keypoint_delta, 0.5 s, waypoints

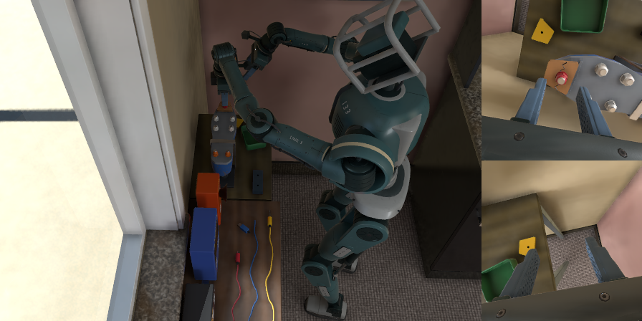R 11 1346 1428, -51 86 2, 4 0 100, 60. L -66 1311 1255, -1 100 2, 5 2 -100, 40. Base. Camera 1529, -1 80 60, 100 1 0

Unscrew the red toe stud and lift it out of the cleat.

R500500500 L500509504497500496507502496 B500500500
